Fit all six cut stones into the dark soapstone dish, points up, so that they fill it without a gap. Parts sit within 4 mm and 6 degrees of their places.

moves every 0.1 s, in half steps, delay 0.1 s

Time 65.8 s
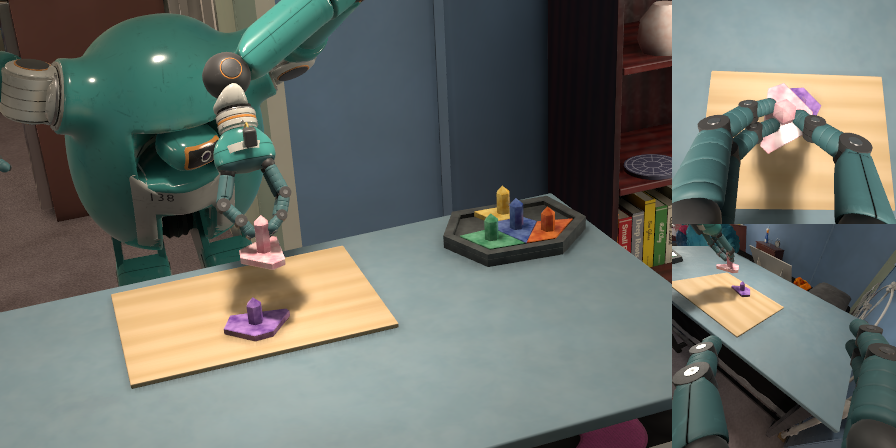C525 R342643634569531434442470424126t500425646i512574647m488574647e275619742 L462661600520580444406500467013t500517645i512485646m488489646e499590684

L550502534502444501500
L551502532500444500500
L549498531500444500500
L551500532500444500500
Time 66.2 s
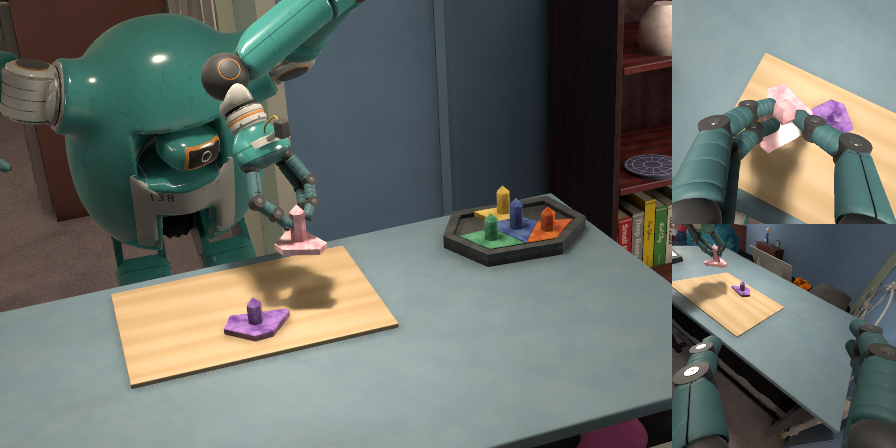C525 R343643634569531434442470424126t500425646i512574647m488574647e275619742 L473662607541581457428499431013t500517645i512485646m488489646e498591683

L551502532501442498500
L552502530501444498500
L552502530500444500500
L554500531500444500500e499502497
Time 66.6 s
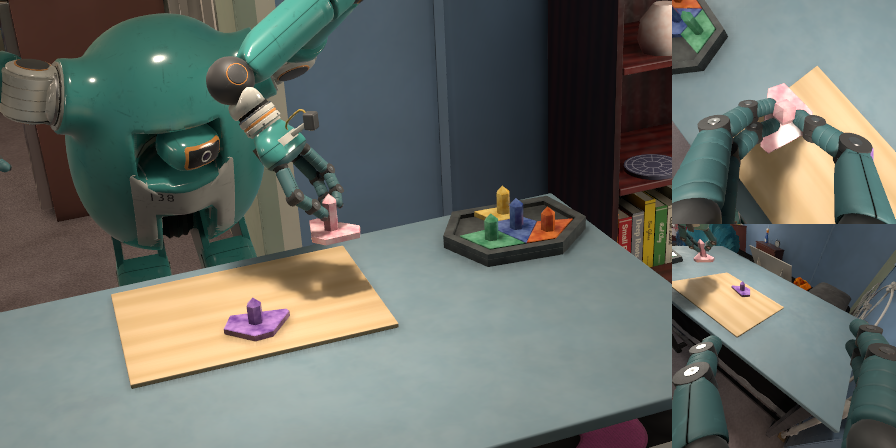C525 R342643634569531434442470425126t500425646i512574647m488574647e275619742 L485662615555581478463499407013t500517645i512485646m488489646e497591682

L552500530500444500500
L552500530501444498500
L555502530501444498500
L555500530500444500500
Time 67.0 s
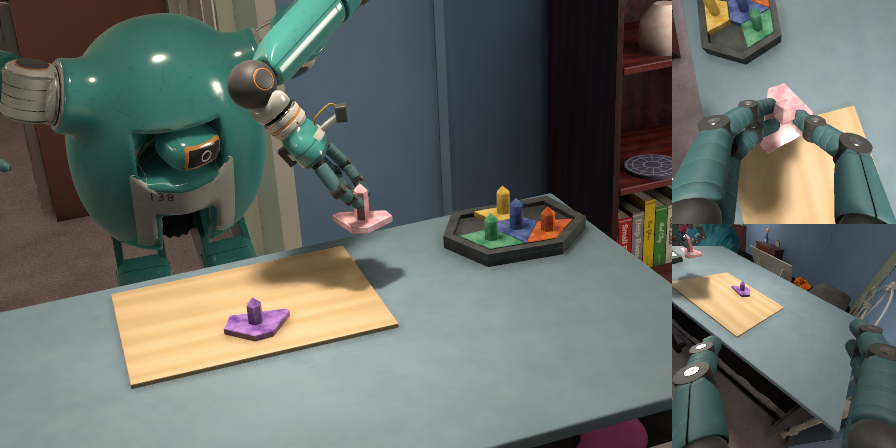C525 R342643634569531434442470425126t500425646i512574647m488574647e275619742 L497662622559581503505499400013t500517645i512485646m488489646e498593682

L555500530500446500500
L554500531500446500500
L554502531500444500500
L555500530501444498500
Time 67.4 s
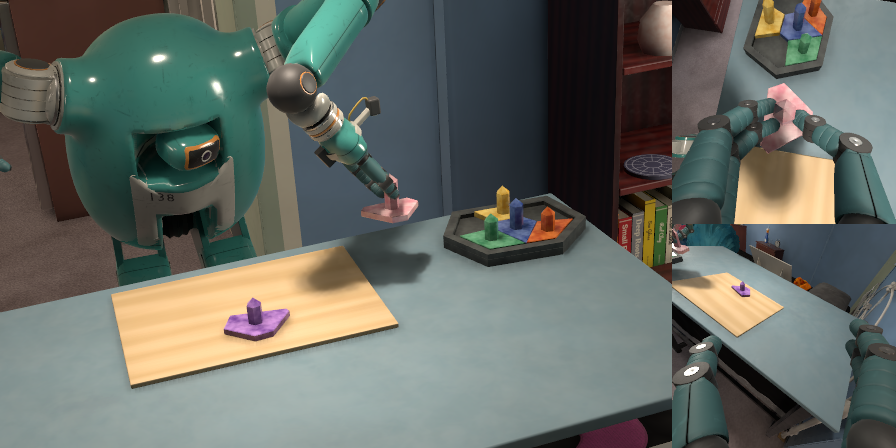C525 R342643634569531434442470425126t500425646i512574647m488574647e275619742 L508663630552581526546499411013t500517645i512485646m488489646e502596682

L556502531501444498500
L556500531500444500500
L558502532500446500500e522516507
L561502534500446500500
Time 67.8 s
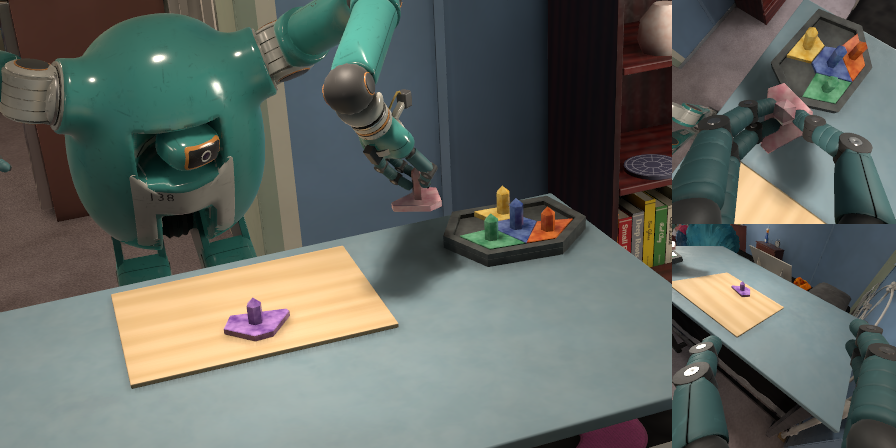C525 R342643634569531434442470425126t500425646i512574647m488574647e275619742 L520663637536581546579500439013t500517645i512485646m488489646e508601683

L570510539501446498500
L579522547501450498500
L569538541500466500500
L547550530500484500500
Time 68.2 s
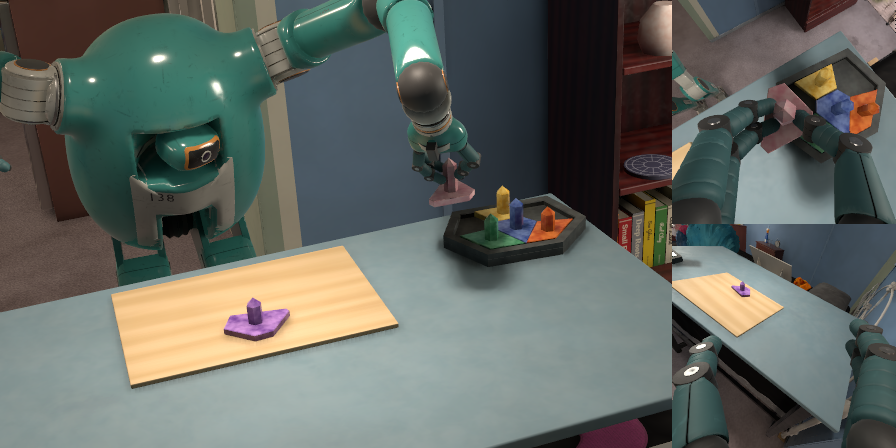C525 R342643634569531434442470425126t500425646i512574647m488574647e275619742 L535666647516581557597499475013t500517645i512485646m488489646e515606686

L524548515
L508536505
L502518501t500492497i500508497m500506498
L500506500
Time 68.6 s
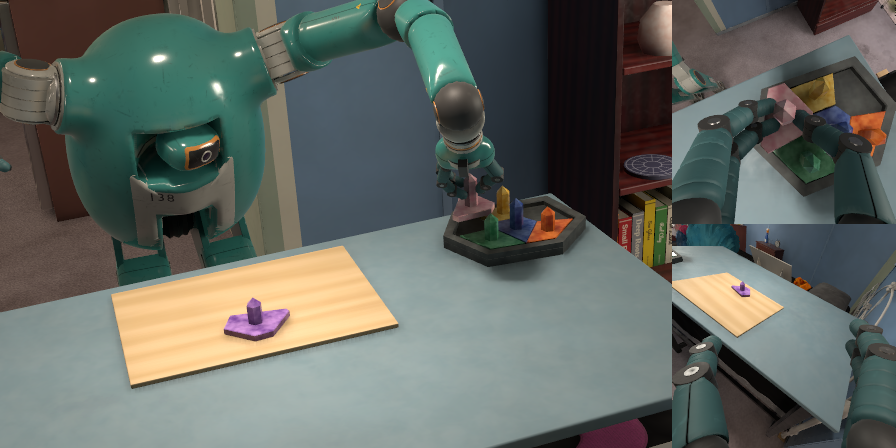C525 R342643634569531434442470425126t500425646i512574647m488574647e275619742 L542676651511581558598499482013t500517645i512485646m488489646e519611688

hold
hold
L501500498499498502500
L501504498
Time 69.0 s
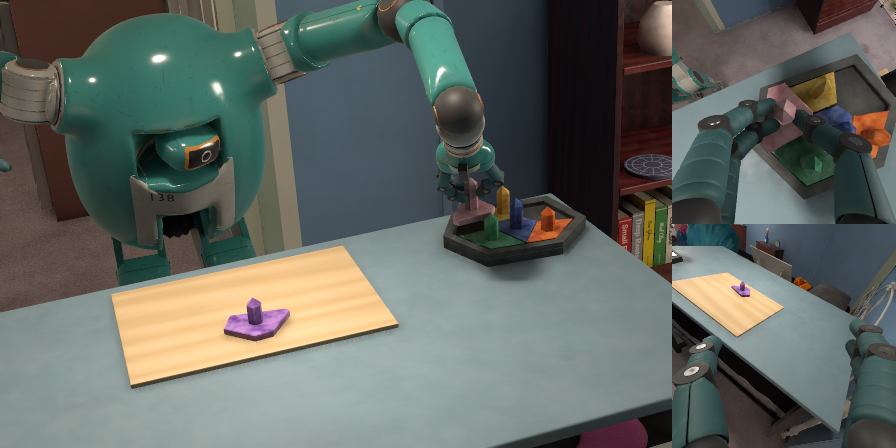C525 R342643634569531434442470425126t500425646i512574647m488574647e275619742 L542676651511581558598499482013t500516645i512485646m488489647e519611688

L500508500498498503500
L500510500500498504500
L502510501
L501510498
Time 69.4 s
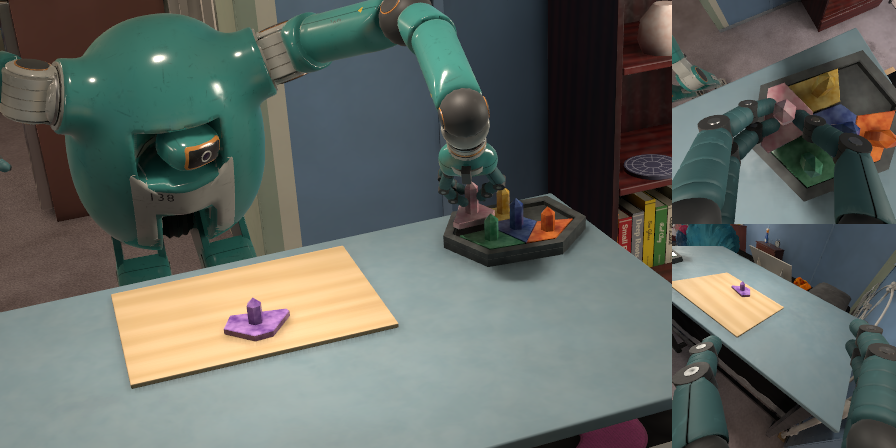C525 R342643634569531434442470425126t500425646i512574647m488574647e275619742 L542678651508581557599502483013t500517645i512485646m488489647e520612688

hold
L500500500
hold
hold
L500504500
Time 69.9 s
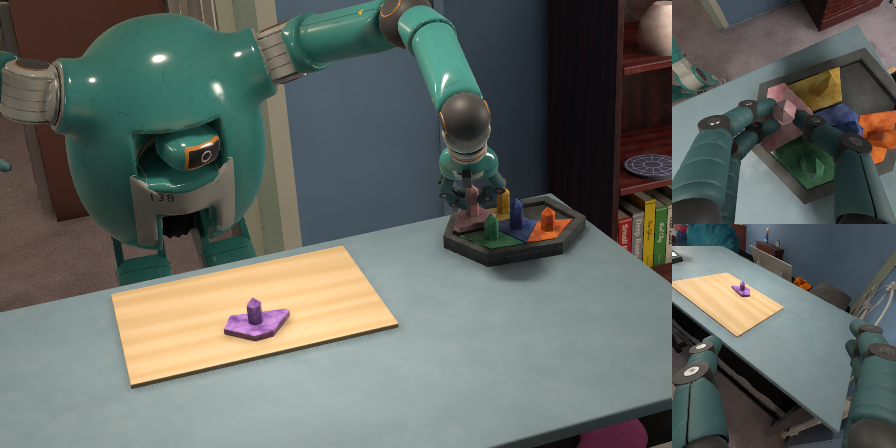C525 R342643634569531434442470425126t500425646i512574647m488574647e275619742 L542680651508581558599502483013t500517645i512485646m488489647e520613687

L500508500
L500512500
L498512499
L500512500
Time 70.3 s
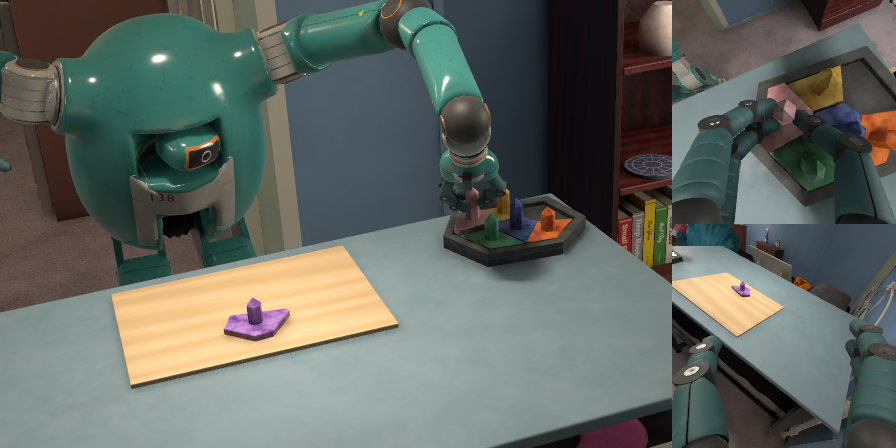C525 R342643634569531434442470425126t500425646i512574647m488574647e275619742 L542681651508581557599502483013t500517645i512485646m488489647e520614687

L500510500
hold
hold
L500500500
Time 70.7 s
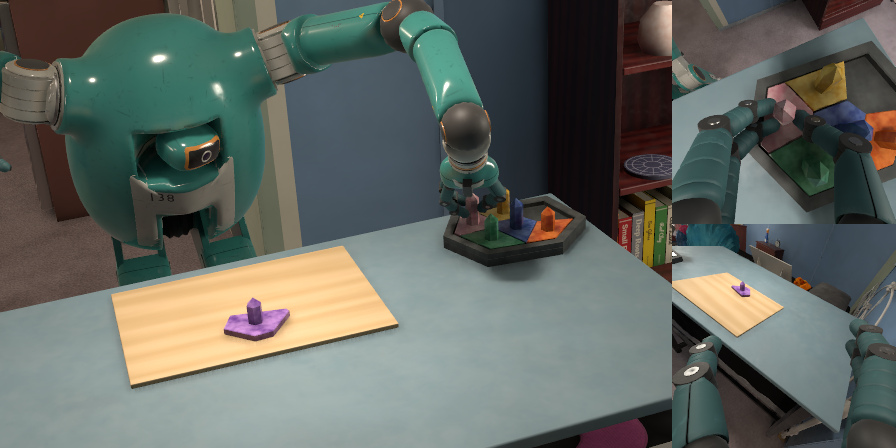C525 R342643634569531434442470425126t500425646i512574647m488574647e275619742 L542683651508581557599502483013t500516645i512485646m488489647e520615687

hold
Lt500494498i500507497m500504498
Lt500498499i500502499m500501499
Lt500501500i500499500m500499500
Lt500502500i500498500m500498500
Lt500504500i500497500m500496500
Lt500505500i500496500m500495500
Lt500509500i500491500m500487500
Lt500507500
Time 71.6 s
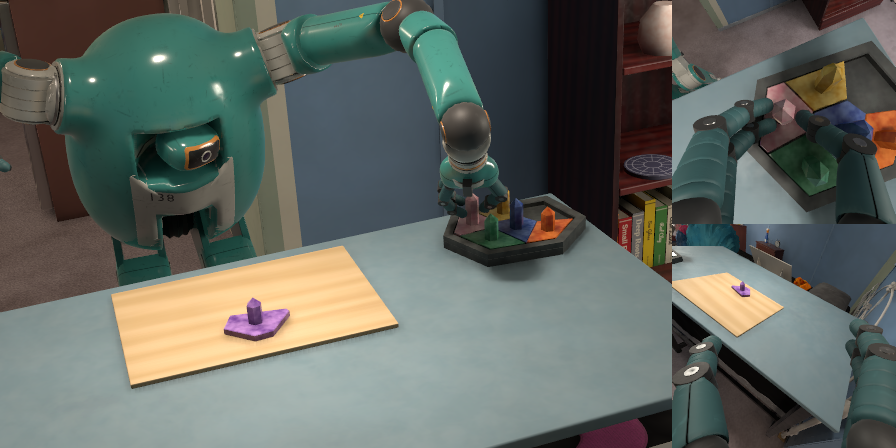C525 R342643634569531434442470425126t500425646i512574647m488574647e275619742 L542683651508581558599502483025t500523645i512479647m488482646e520615687

hold
hold
Lt500501501
L500492500
L500482500
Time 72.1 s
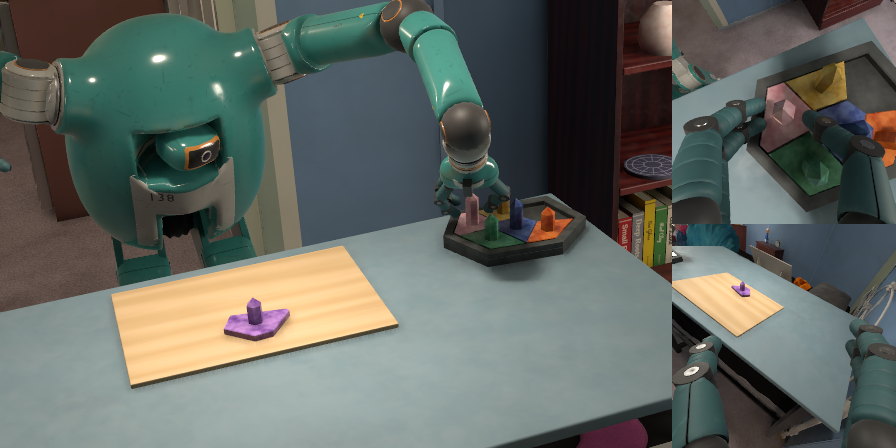C525 R342643634569531434442470425126t500425646i512574647m488574647e275619742 L542683651508581557599502483037t500527645i512474647m488474646e520615687

L497472498
L493464496500502500500
L480454487500508500500
L463450477500516500500
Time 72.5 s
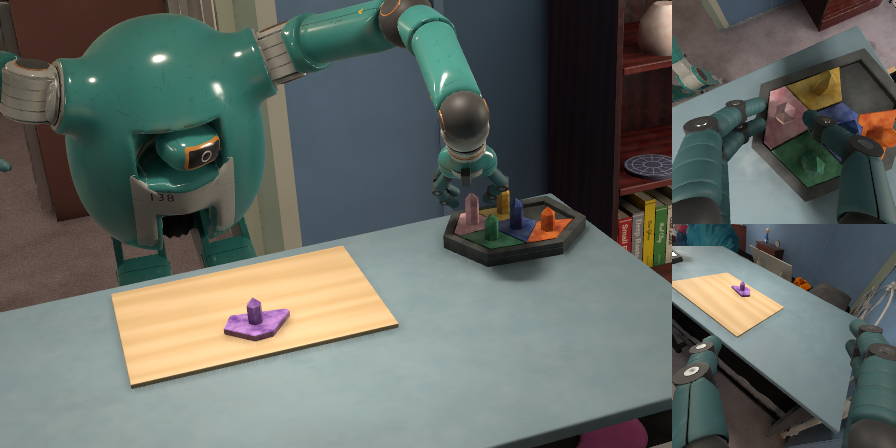C525 R342643634569531434442470425126t500425646i512574647m488574647e275619742 L542678651509581557598502483037t500528646i512473647m488474646e520612687

L440466464501530498500e463470479
L424486455503542499500e451474469
L418496450504550498500
L419500452502554497500
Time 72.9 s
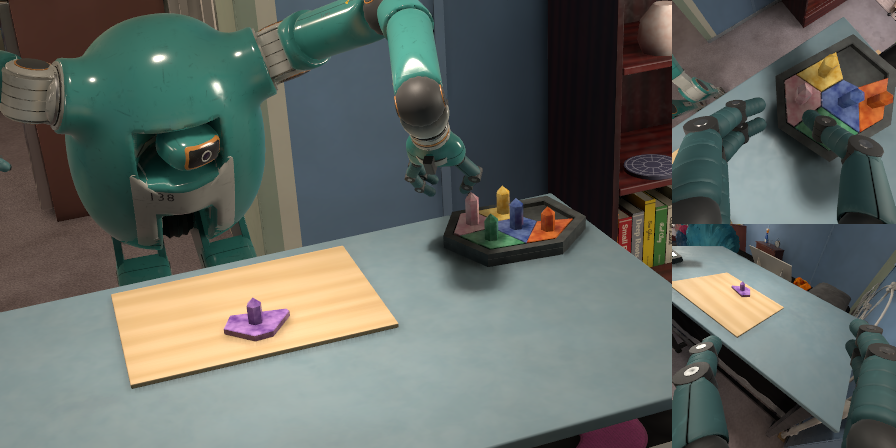C525 R342642634569531434442470425126t500425646i512574647m488574647e275619742 L530670643521581555593502462037t500528646i512473647m488474646e512606683

L419500452501556498500
L419498452501556498500
L419498452501556498500
L418498453501556498500
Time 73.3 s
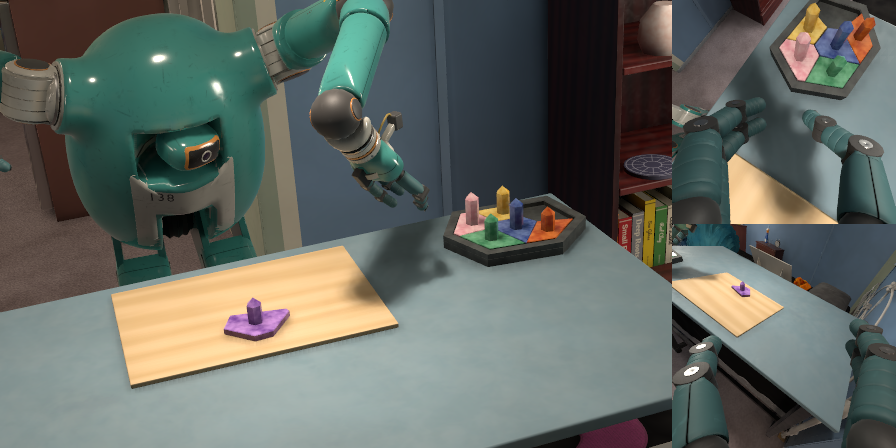C525 R342643634569531434442470425126t500425646i512574647m488574647e275619742 L513670631544579542569501428037t500528646i512473647m488474646e501603677

L420498454501556498500
L421498453501556498500
L421498453499556497500
L421498453499554497500e450488490
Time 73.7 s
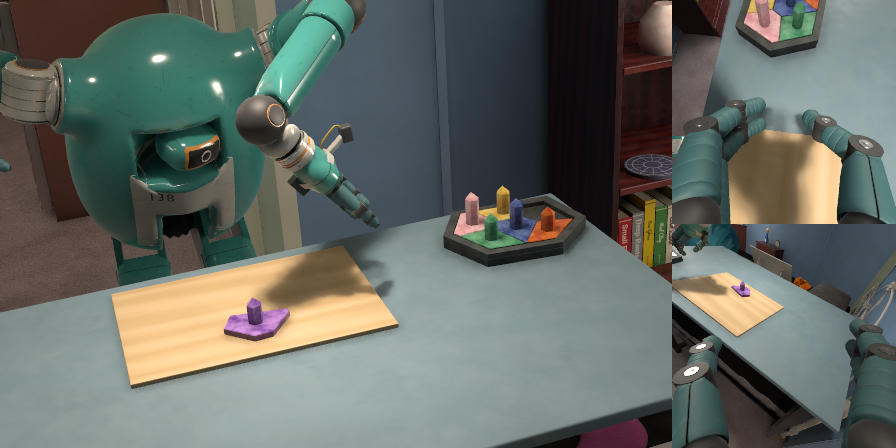C525 R342643634569531434442470425126t500425646i512574647m488574647e275619742 L493669619560578518528501404037t500528646i512473647m488474646e488601672

L421498453499554497500e451490491
L423500454499556497500e459492493
L423502454498556499500e465494495
L424502452498556499500e468498494
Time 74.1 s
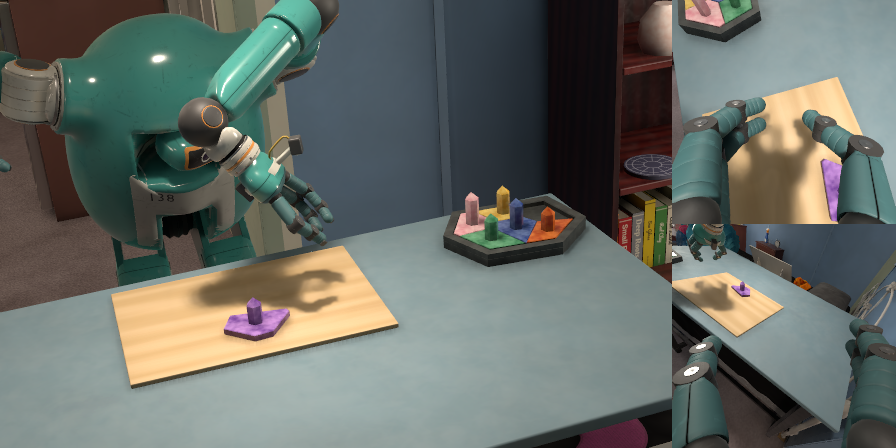C525 R342643634569531434442470425126t500425646i512574647m488574647e275619742 L478669609564576495491501400037t500528646i512473647m488474646e480599670

L420504450498554499500e465502492
L415506447498550499500
L419512449498534499500
L431518456498516499500
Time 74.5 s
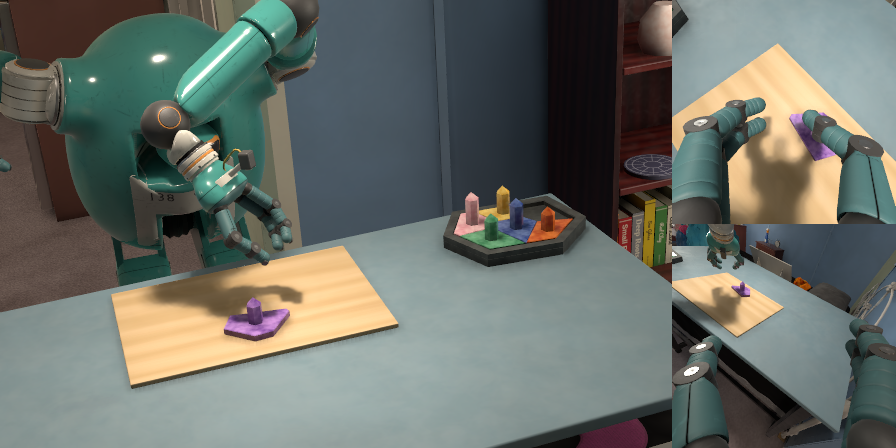C525 R342642634569531434442470425126t500425646i512574647m488574647e275619742 L460669597558575469453500412037t500528646i512473647m488474646e472600668

L453520470
L475518484499502502500
L493512493
L499504497
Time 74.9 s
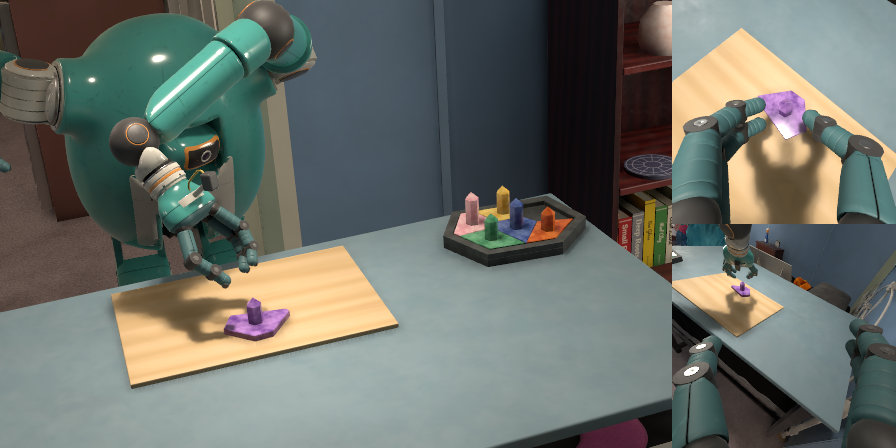C525 R342643634569531434442470425126t500425646i512574647m488574647e275619742 L449673590556575465446500416037t500528646i512473647m488474646e462607665

hold
hold
L503508499t500498500i500501500
L507518497t500495498i500503499m500503499
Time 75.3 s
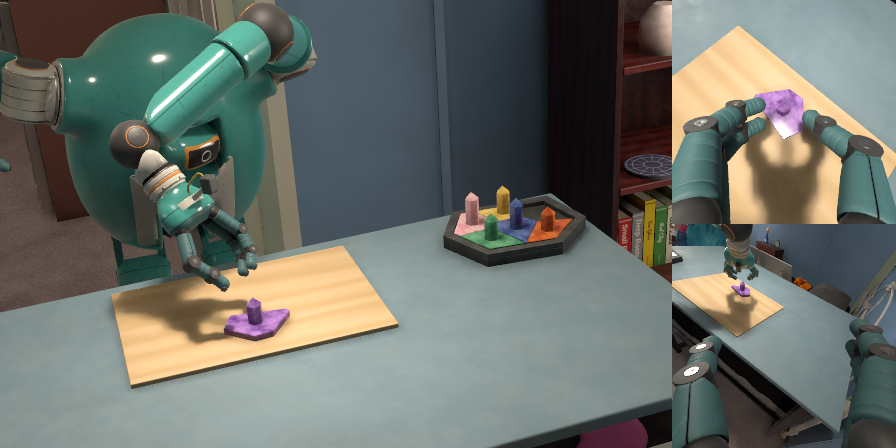C525 R342643634569531434442470425126t500425646i512574647m488574647e275619742 L449674590556575464446500416037t500528646i512473647m488474646e462607665

L510534495t500496500i500503500m500503500
L513546491t500497500i500502500m500502500
L514544490t500495499i500504499m500503499
L514538490t500499500i500501500m500500501
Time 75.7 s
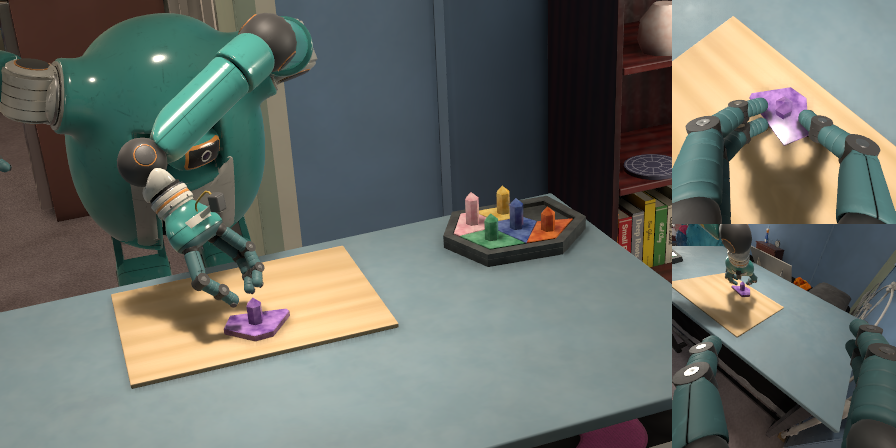C525 R342643634569531434442470425126t500425646i512574647m488574647e275619742 L451682588556575464446500416030t500523645i512476646m488476646e463611663

L513528491498500499500t500496499i500503500m500503500
L509520494t500501501i500501501m500501501
L504508498t500498500i500501500m500502500
Lt500502501
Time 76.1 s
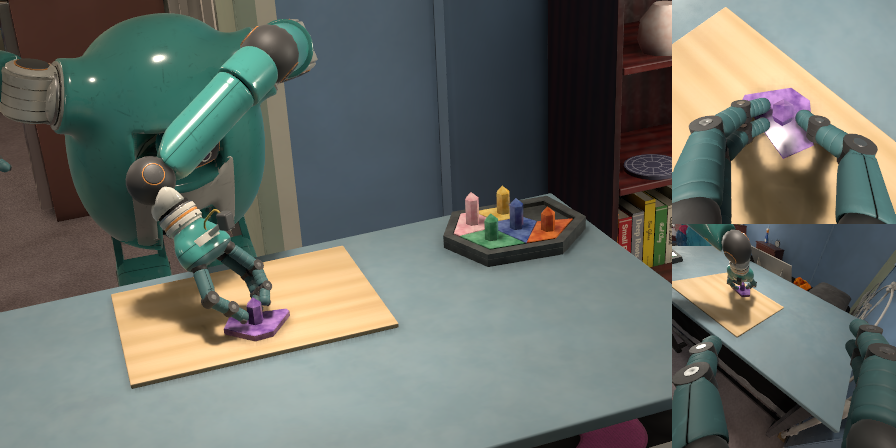C525 R342643634569531434442470425126t500425646i512574647m488574647e275619742 L454687586556574464446500416026t500521645i512478646m488478646e463615662

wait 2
Lt500495500i500504500m500505500
hold
Lt500495500
Lt500495500i500504500m500505500
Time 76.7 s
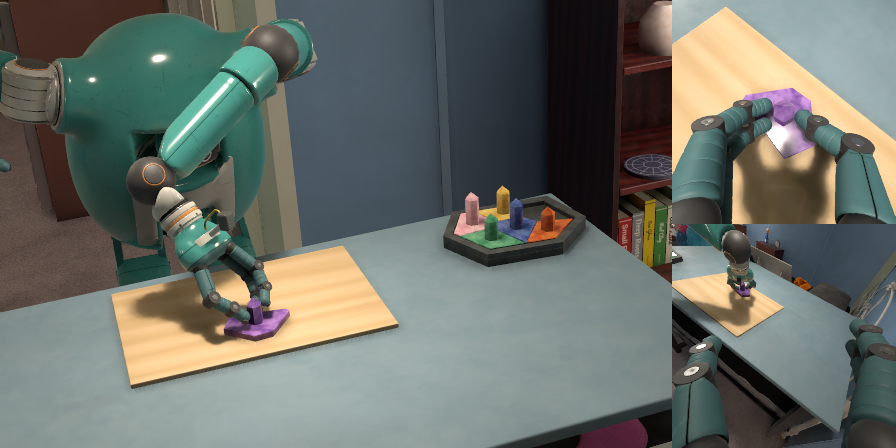C525 R342643634569531434442470425126t500425646i512574647m488574647e275619742 L454687587556574464446500416021t500519646i512481646m488481647e464615662

Lt500500499i500504500m500505500
Lt500500499i500499500m500505500
Li500499500m500505500
Lm500505500
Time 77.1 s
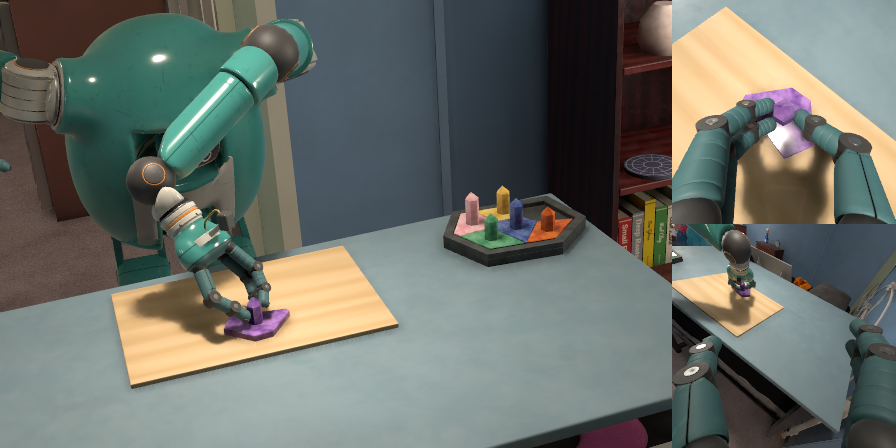C525 R342643634569531434442470425126t500425646i512574647m488574647e275619742 L454687587556574464446500416017t500518645i512482647m488486647e464615662

Lt500500501m500506500
Lt500498500i500501500m500502499
Lt500494498i500504499m500504498
Lt500490496i500507498m500506497
L501502498t500493497i500505498m500504498
Lm500504499
L502498501
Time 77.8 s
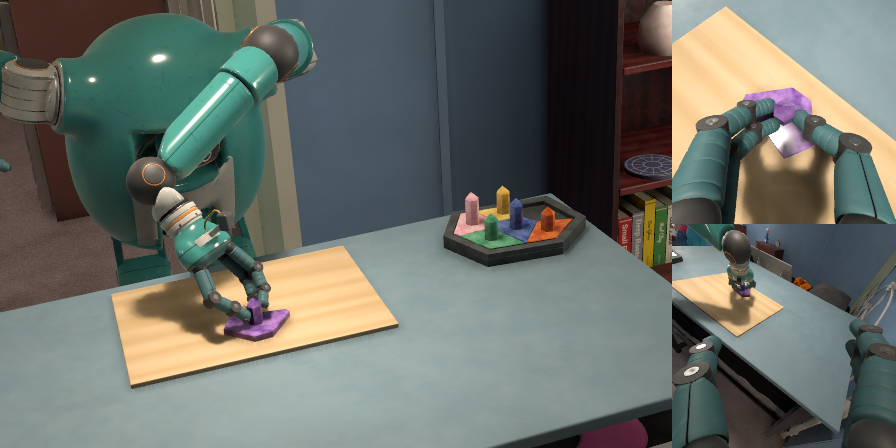C525 R342643634569531434442470425126t500425646i512574647m488574647e275619742 L454687587556574464446500416014t500517645i512484646m488488646e464616662

L505490503i500504499
L515482507
L526476514
L542472527500502500500
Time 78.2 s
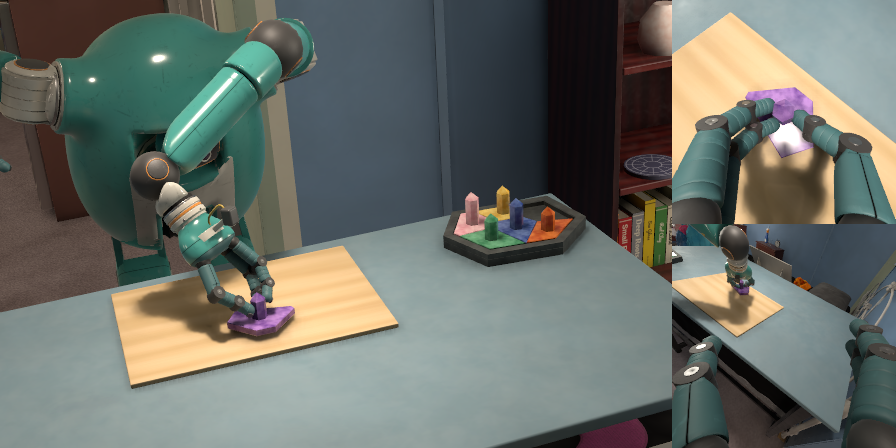C525 R342643634569531434442470424126t500425646i512574647m488574647e275619742 L456685588556575464446500416013t500516645i512483646m488488647e465614662

L561468538500506500500t500493498i500506498m500506498
L582466550500512500500i500507498e587434543
L596466558500520500500t500492497i500508497m500507497
L601468564500524500500
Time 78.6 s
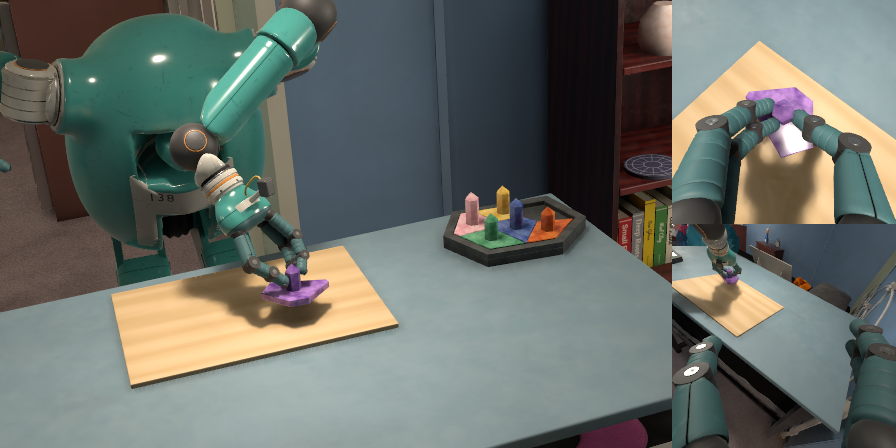C525 R342643634569531435442470424126t500425646i512574647m488574647e275619742 L471679597553574460440500420013t500516645i512483646m488488647e480602669

L605470566502528501500t500491497m500508497e638474585
L602474567502530501500e649506597
L605476566500530500500e642516613
L606476564500530500500e626528627
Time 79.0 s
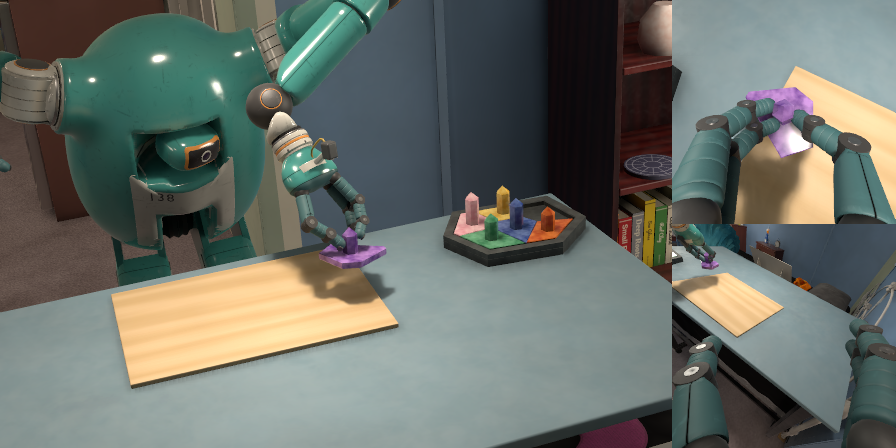C525 R342643634569531435442470424126t500425646i512574647m488574647e275619742 L493673611543575449424499435013t500516645i512484646m488488647e509596687

L606474564500530500500e610536640
L608476566500530500500
L606476564500530500500
L606476564500530500500
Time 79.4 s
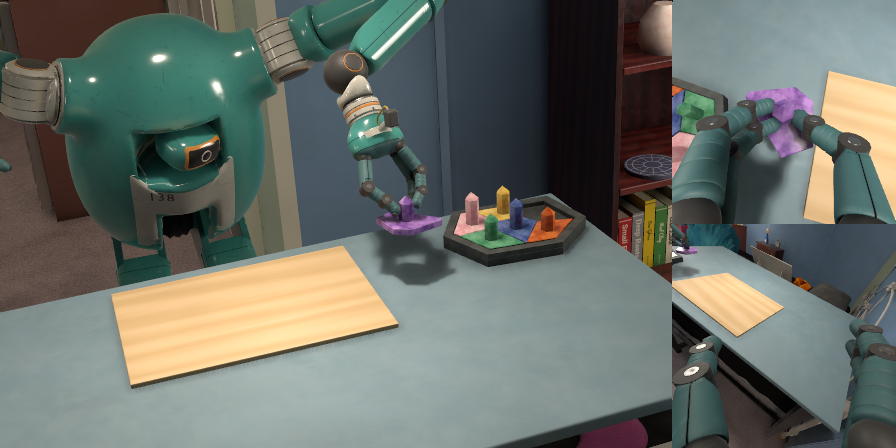C525 R342642634569531435442470424126t500425646i512574647m488574647e275619742 L519667627529575440410499457013t500516645i512484646m488488647e537606726

L606474564500530500500
L606474564500530500500
L606476564500530500500
L606476564501530498500
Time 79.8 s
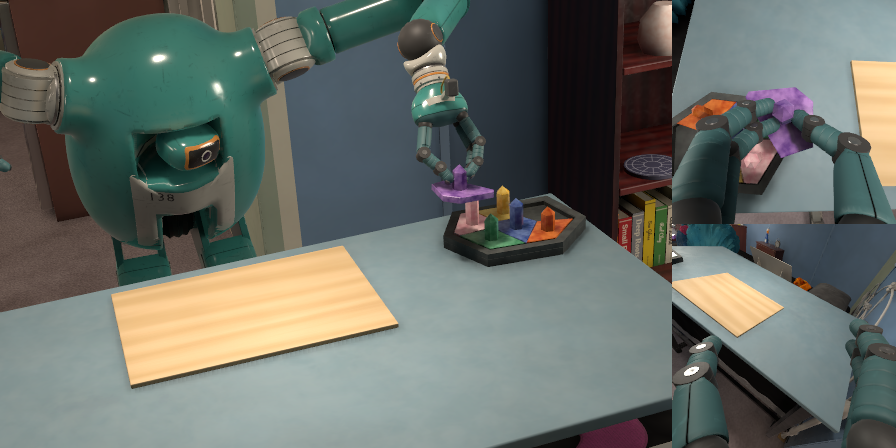C525 R342642634569531435442470424126t500425646i512574647m488574647e275619742 L539662640516575435403499475013t500516645i512484646m488488647e541616748

L607476563499532497500
L604484561498532499500
L596498558498528499500
L581524548499524497500
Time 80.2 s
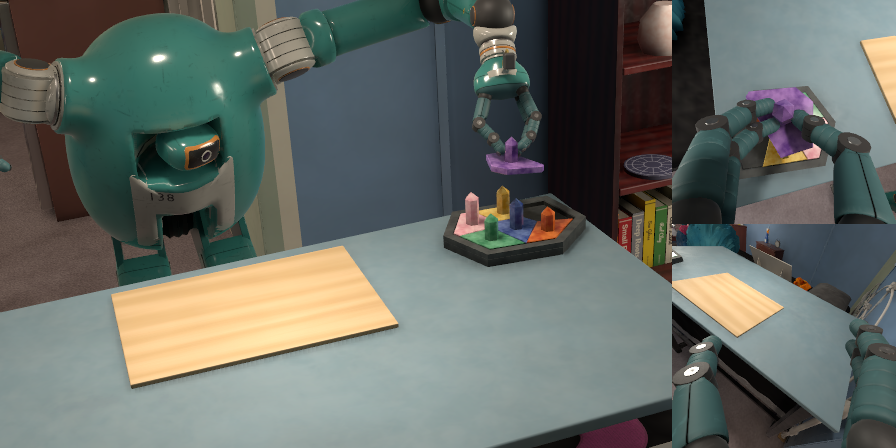C525 R342642634569531434442470424126t500425646i512574647m488574647e275619742 L561659654501574433400499497012t500516645i512484646m488488647e540624763

L560560536501518498500
L540578523501512498500
L521574511
L508560505500502500500
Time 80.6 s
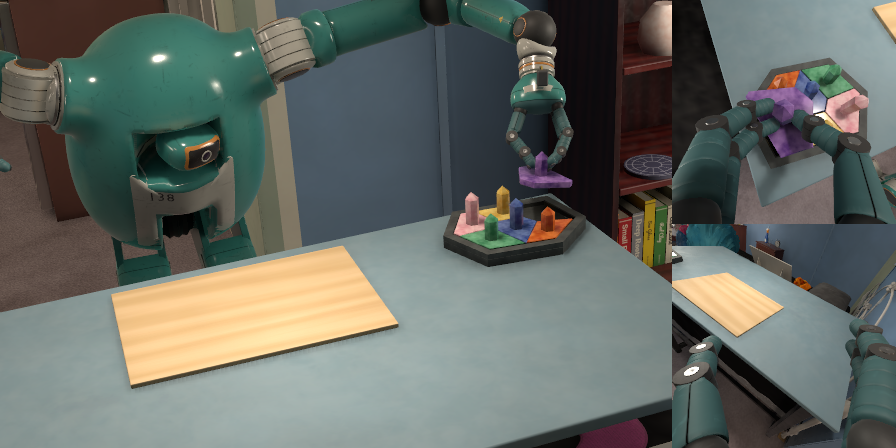C525 R343643634569531434442470425126t500425646i512574647m488574647e275619742 L573672662494575434400500509013t500516645i512484646m488488647e539625765

L502540501
L500522500
L500508500
hold
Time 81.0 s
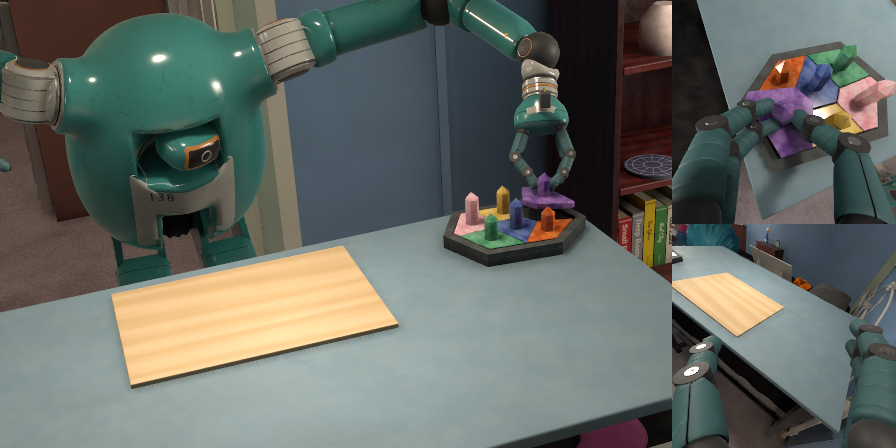C525 R342643634569531434442470425126t500425646i512574647m488574647e275619742 L574680662494574434400500509013t500516645i512484646m488488647e540625764

hold
L499500502501500498500
L501502503
L502504501500502496500
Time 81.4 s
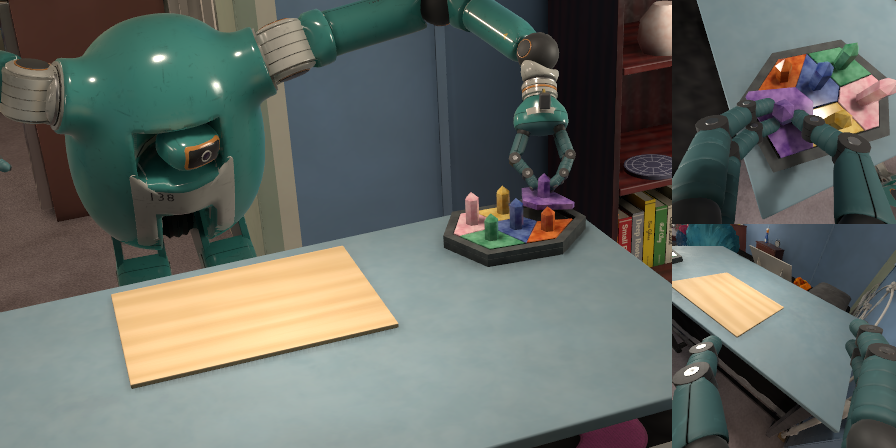C525 R342643634569531434442470425126t500425646i512574647m488574647e275619742 L574680662494575434400500509013t500516645i512484646m488488647e540625764

L500506500503502492500
L497508501504502493500
L497508501504502493500
L498508499
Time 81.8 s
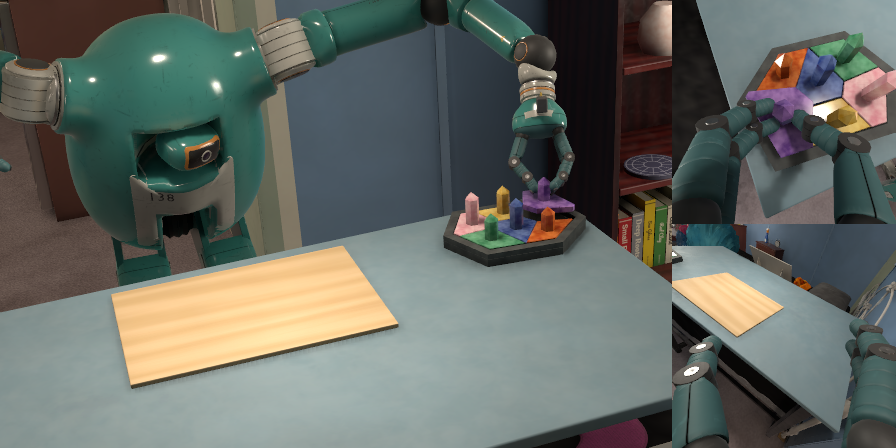C525 R342643634569531434442470425126t500425646i512574647m488574647e275619742 L573682662497577436401504511013t500516645i512484646m488488647e540625764

L500508500
L500506500
hold
hold
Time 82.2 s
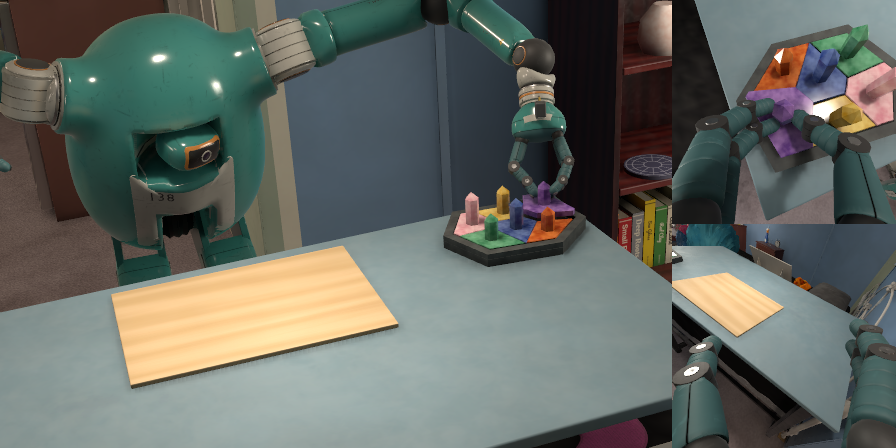C525 R342643634569531434442470425126t500425646i512574647m488574647e275619742 L573683662497577436401506511013t500516645i512484646m488488647e540624764

hold
L500502500498502499500
L500508500
L500512500
L499512502
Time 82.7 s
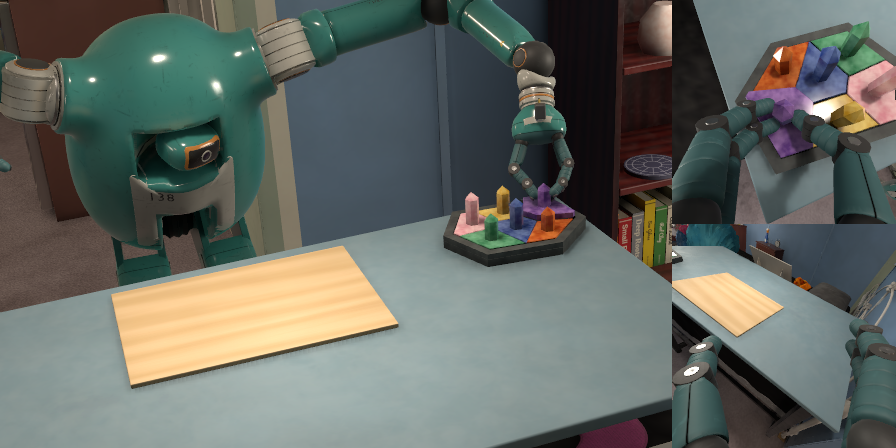C525 R342643634569531434442470425126t500425646i512574647m488574647e275619742 L574685662497577436401506512013t500516645i512484646m488488647e540624764

L499510502
L500508500
L500506500e500494496
Le499492497
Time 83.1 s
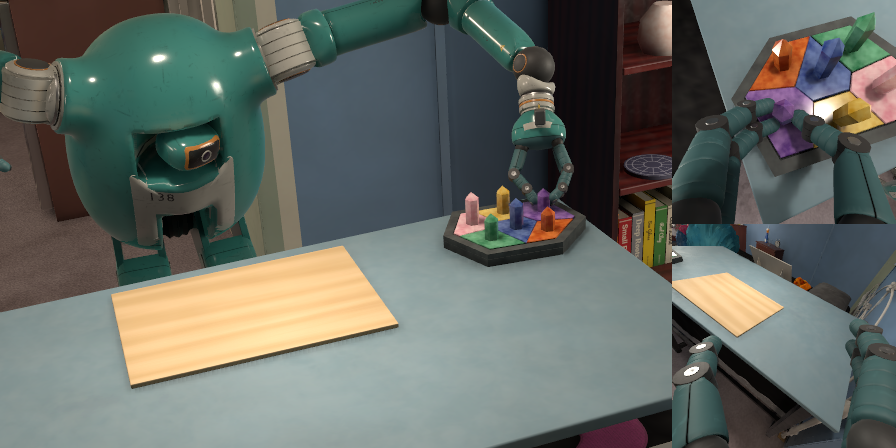C525 R342643634569531434442470425126t500425646i512574647m488574647e275619742 L573687662497577436401506512013t500516645i512484646m488488647e540624763

hold
hold
Lt500494498i500506498m500506497
Lt500498499i500502499m500502499
Lt500501500i500499500m500499500
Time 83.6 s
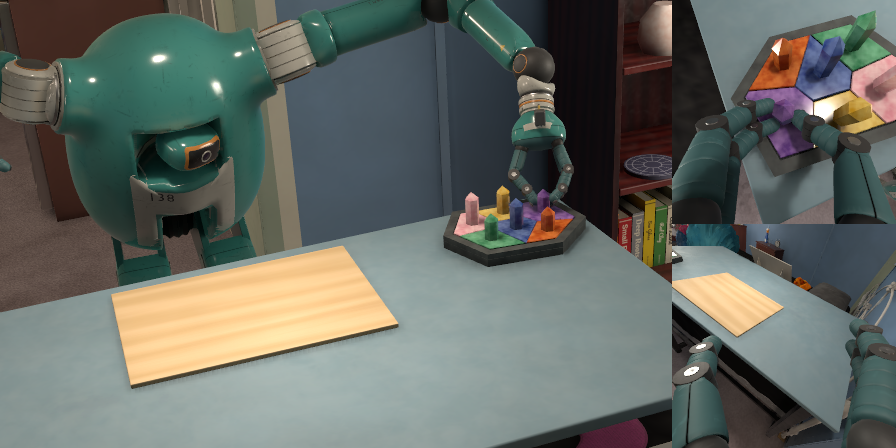C525 R342643634569531434442470425126t500425646i512574647m488574647e275619742 L573687662497577436401506512013t500516645i512483646m488488647e540623763

Lt500502500i500498500m500498500
Lt500503500i500497500m500496500
Lt500504500i500496500m500495500
Lt500509500i500491500m500487500
Li500494500
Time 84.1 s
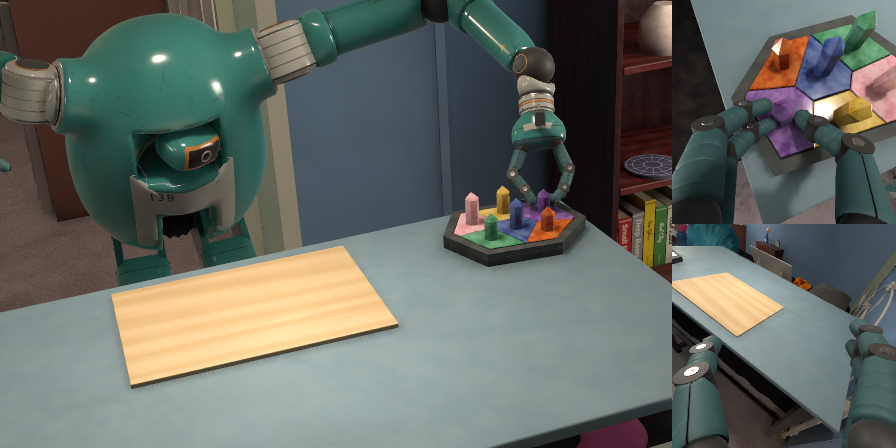C525 R342643634569531434442470425126t500425646i512574647m488574647e275619742 L573687662497577436401506512021t500520645i512479647m488484647e540623763

Li500496500
hold
Lt500501500
L500492500
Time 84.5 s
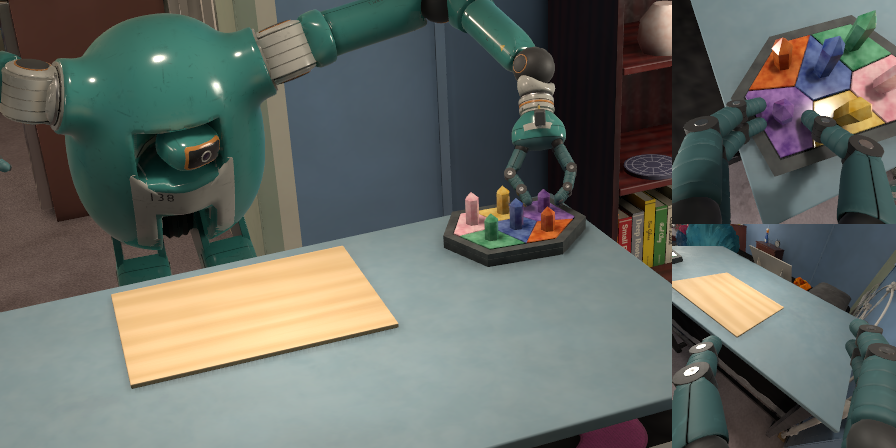C525 R342643634569531434442470425126t500425646i512574647m488574647e275619742 L573687662497577436401506512036t500527645i512474647m488474647e540623763

L500484500
L499476502
L498466503
L493450507
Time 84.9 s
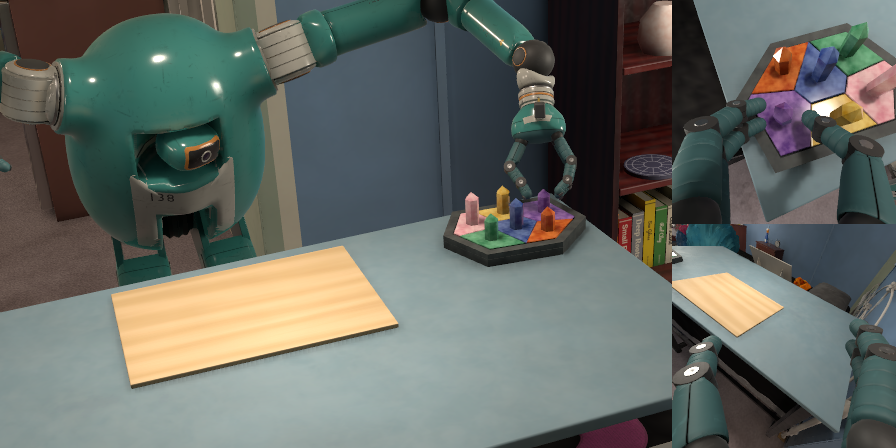C525 R342643634569531434442470425126t500425646i512574647m488574647e275619742 L573683663497577436401506512036t500527645i512474647m488474647e539623764

L487432513
L478418527
L471414538e486512541
L467424545e484518544
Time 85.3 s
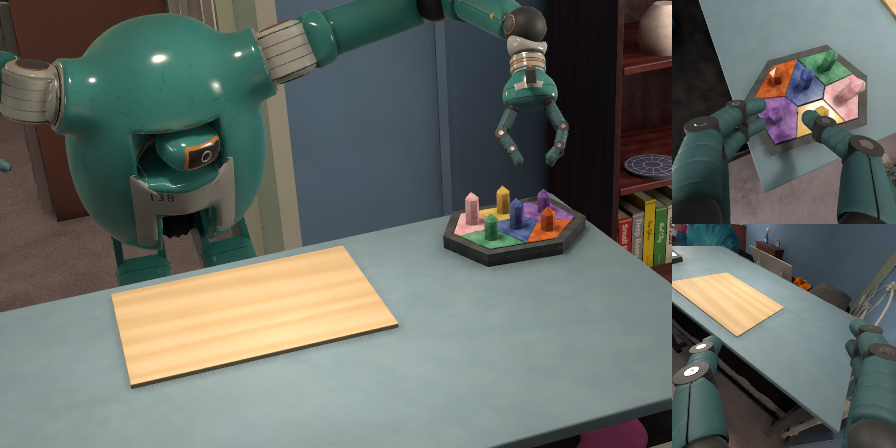C525 R342643634569531434442470425126t500425646i512574647m488574647e275619742 L570667667497577436401506511036t500527645i512474647m488474647e538624769

L465438544e483518541
L471458534
L482476522
L492490509
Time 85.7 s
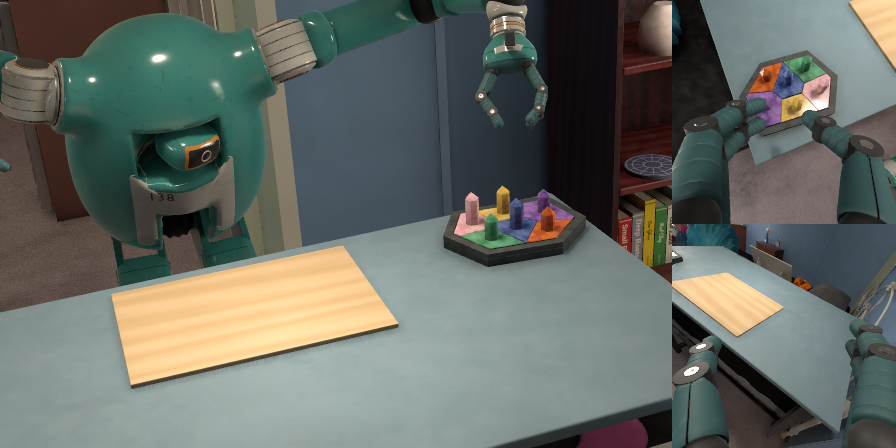C525 R342643634569531434442470425126t500425646i512574647m488574647e275619742 L563655675498576435401506511036t500527645i512474647m488474647e534627778

hold
L500500500501500498500
hold
hold
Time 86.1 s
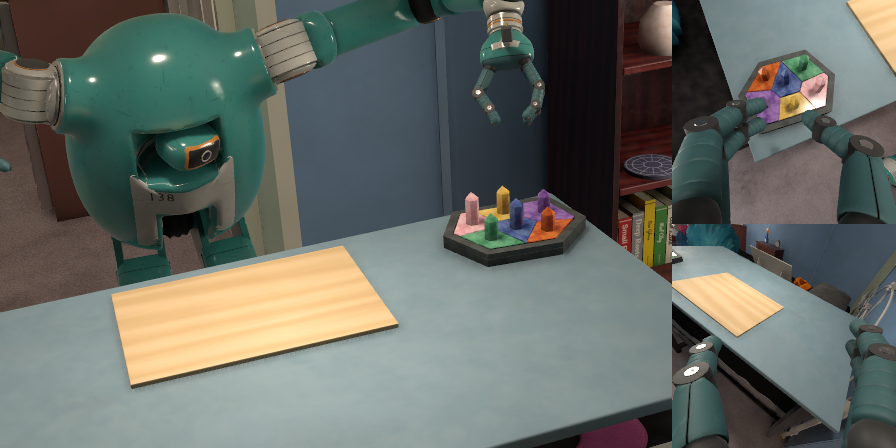C525 R342643634569531434442470425126t500425646i512574647m488574647e275619742 L562654676498577436401507511036t500527645i512474647m488474647e534627779

hold
hold
hold
hold
